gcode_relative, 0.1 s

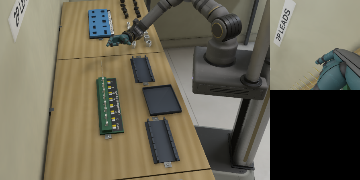R 517 106 959, -28 94 18, 96 29 1, 59, tips 13 -11 103, 13 86 105, 5 37 62. Base. Camera 259 1247 1647, 12 -77 -63, -99 -16 0

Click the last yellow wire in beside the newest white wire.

M2
